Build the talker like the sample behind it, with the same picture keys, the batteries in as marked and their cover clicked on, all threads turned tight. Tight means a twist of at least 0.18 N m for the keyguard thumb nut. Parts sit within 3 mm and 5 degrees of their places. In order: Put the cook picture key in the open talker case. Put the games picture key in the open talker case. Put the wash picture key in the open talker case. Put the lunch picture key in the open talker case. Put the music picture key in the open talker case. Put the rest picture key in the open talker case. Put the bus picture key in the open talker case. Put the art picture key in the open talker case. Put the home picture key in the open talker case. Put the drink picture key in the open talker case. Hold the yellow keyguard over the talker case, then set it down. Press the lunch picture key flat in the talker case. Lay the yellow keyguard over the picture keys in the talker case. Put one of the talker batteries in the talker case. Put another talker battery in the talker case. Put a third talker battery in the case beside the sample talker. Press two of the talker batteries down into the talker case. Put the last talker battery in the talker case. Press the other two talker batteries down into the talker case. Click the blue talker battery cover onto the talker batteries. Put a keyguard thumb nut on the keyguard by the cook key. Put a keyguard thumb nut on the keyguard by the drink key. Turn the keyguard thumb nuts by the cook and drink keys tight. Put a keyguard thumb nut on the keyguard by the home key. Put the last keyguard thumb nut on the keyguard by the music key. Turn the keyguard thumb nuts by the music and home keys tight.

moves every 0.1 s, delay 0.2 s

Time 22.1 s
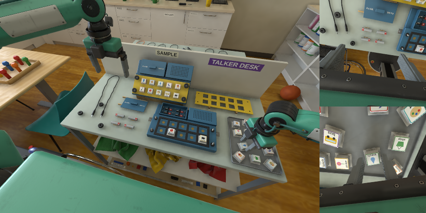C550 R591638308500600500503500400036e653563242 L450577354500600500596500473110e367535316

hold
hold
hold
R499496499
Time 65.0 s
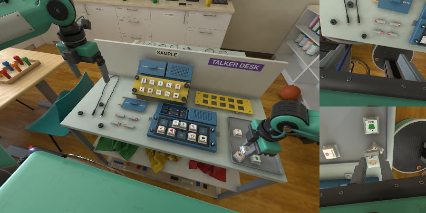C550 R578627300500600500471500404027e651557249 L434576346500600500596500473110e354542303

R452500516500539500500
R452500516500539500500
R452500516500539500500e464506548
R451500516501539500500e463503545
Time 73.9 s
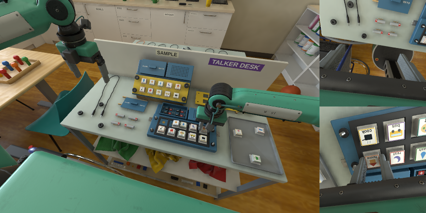C550 R548634326500600500403500526027e630564283 L434576346500600500596500473110e355541303

R501501499500500500509
hold
hold
R502492499
R506479499500498500500
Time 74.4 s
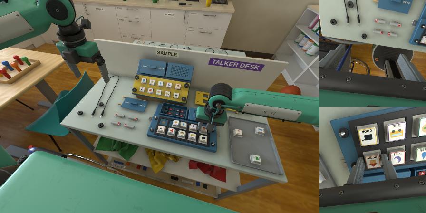C550 R548634325500600500403500526036e630565283 L434576346500600500596500473110e355541303

R518476499500490500500
R537486499500478500500
R551496500500470501500
R556501501500468501500
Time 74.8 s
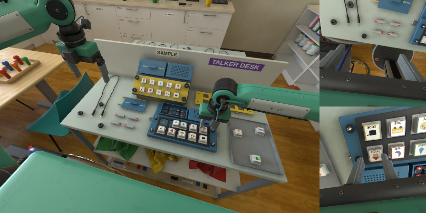C550 R554627325501600500401501516036e635561277 L434576345500600500596500473110e355541302

R556501501500468500500e524497464
R555501500500467500500e521495465
R554501500501467500500e519496465
R555501501501467500500e516499467
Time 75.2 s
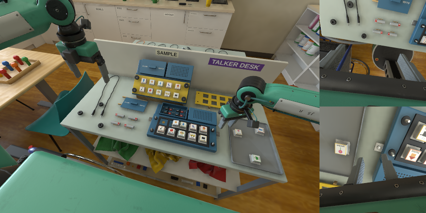C550 R577627326500600500405500470036e646559261 L434576346500600500596500473110e354541303

R555502501500467500500e513498471
R555502501500467500500
R551503501500469500500
R544505500501473500500
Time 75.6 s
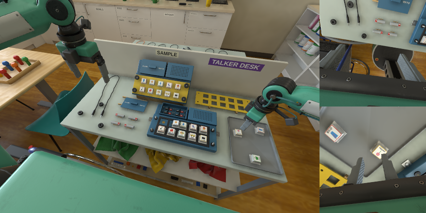C550 R600628326500600500430500429036e651558248 L434576346500600500596500473110e354541303

R533507500501479500500
R522506500500486499500
R511503500500492499500
hold
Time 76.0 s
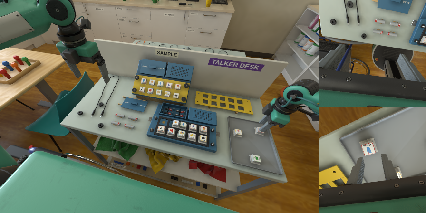C550 R617631327499600500459500409036e653560242 L434576346500600500596500473110e354542303

hold
hold
R500499499
hold
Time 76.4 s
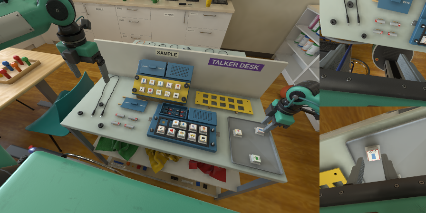C550 R619631327500600500463500407036e654560241 L434576346500600500596500473110e354541303

R499499500
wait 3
R499507498
R499515498
R499518498
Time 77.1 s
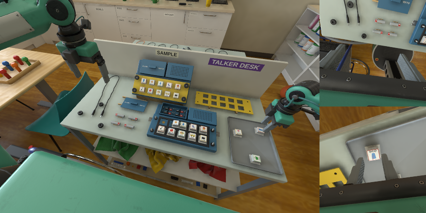C550 R619632327500600500463500407036e653560242 L434576346500600500596500473110e354541303

R500515499
R500509499
hold
hold
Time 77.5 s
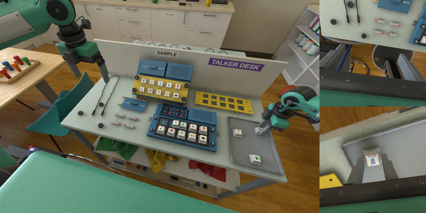C550 R619639326500600500463500407036e653562242 L434576346500600500596500473110e354541303

R500499499500499500484
hold
R500499500
hold
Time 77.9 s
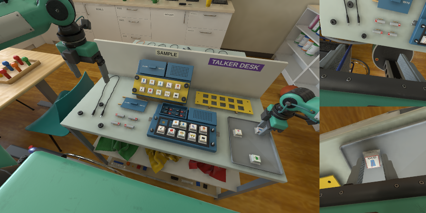C550 R619639326500600500464500407027e653563242 L434576346500600500596500473110e354541303

R500496499
R499485499
R497472499500501500504
R488469500500505500500e499488505
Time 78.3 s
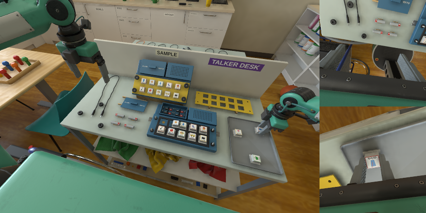C550 R619637326500600500464500407027e653562242 L434576346500600500596500473110e354541303

R476474501500509500500e497489511
R462485503500513500500e494495519
R452495503500517500500e491499527
R448500503500519500500
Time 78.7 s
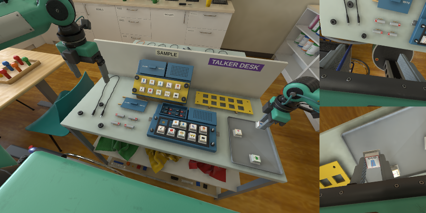C550 R609626328500600500453501412027e652558246 L434576346500600500596500473110e354542303

R448500504500519500500
R448499504500519500500
R448499503500519500500
R448499503500519501500e479502536
